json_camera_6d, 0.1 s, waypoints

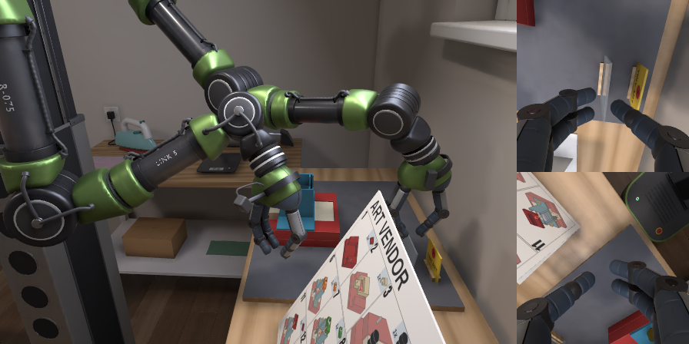R 34 132 662, 4 92 39, -74 -24 63, 16, tips 0 -17 145, 12 15 147, -12 16 147. L 295 107 717, -3 92 39, 99 7 -9, 16, tips 0 17 145, 12 -16 147, -12 -16 147. Base. Camera 506, -5 -92 -39
{"right": {"position": [0.034, 0.132, 0.662], "rotation": [-0.667, 0.318, -0.674, -0.744, -0.235, 0.625], "gripper": 0.016, "thumb": [0.000, -0.017, 0.145], "index": [0.012, 0.015, 0.147], "middle": [-0.012, 0.016, 0.147]}, "left": {"position": [0.295, 0.107, 0.717], "rotation": [0.113, -0.387, 0.915, 0.993, 0.071, -0.093], "gripper": 0.016, "thumb": [0.000, 0.017, 0.145], "index": [0.012, -0.016, 0.147], "middle": [-0.012, -0.016, 0.147]}, "base": [0.000, 0.000, 0.000]}

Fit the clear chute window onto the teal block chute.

{"right": {"position": [0.034, 0.132, 0.662], "rotation": [-0.667, 0.318, -0.674, -0.744, -0.235, 0.625], "gripper": 0.016, "thumb": [0.000, -0.018, 0.145], "index": [0.012, 0.016, 0.147], "middle": [-0.012, 0.016, 0.147]}, "left": {"position": [0.299, 0.135, 0.729], "rotation": [0.112, -0.387, 0.915, 0.993, 0.072, -0.091], "gripper": 0.015, "thumb": [0.000, 0.017, 0.146], "index": [0.012, -0.016, 0.147], "middle": [-0.012, -0.016, 0.147]}, "base": [0.000, 0.000, 0.000]}
